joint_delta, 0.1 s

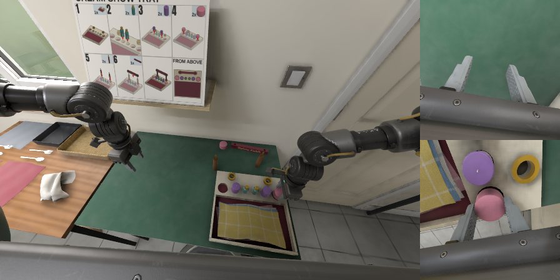R joints 94 42 -125 129 -62 -18 88, 371 -287 842, 0 0 -100, 99 -11 0, 44. L joints 108 48 -117 126 -72 2 69, 425 322 952, 0 0 -100, 99 -10 0, 55. Torso joints 750. Base. Head 3 49. Camera 128 4 1444, 66 3 -75, 5 -100 0

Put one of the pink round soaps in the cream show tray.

R498499500496501500497491 B500500500
